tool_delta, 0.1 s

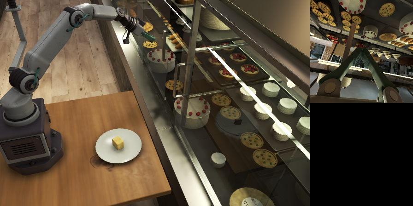R 0 623 1243, 71 65 25, -35 2 94, 0. Camera 1632, 2 64 77, 100 -2 0

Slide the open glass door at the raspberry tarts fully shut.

R479499525500496502501
